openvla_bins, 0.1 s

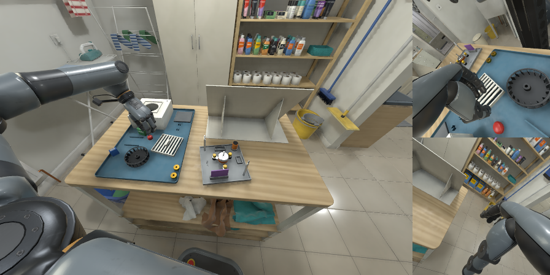R 488 4 193, 0 70 72, 25 -69 68, 96, tips 17 -13 122, 29 106 123, 6 107 125, -18 107 121. L -269 -34 613, 2 69 72, -87 -34 35, 26, tips 17 -26 124, 25 -68 125, 6 -68 125, -13 -41 67. Base. Head 15 45. Camera 512, 0 -70 -71

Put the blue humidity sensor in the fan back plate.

128 128 128 128 128 128 255 128 128 128 128 128 128 128 128 128 128 128 128 110 132 124 127 135 135 68 128 128 128 128 128 128 128 128 128 128 128 128 128 128 128 128 128
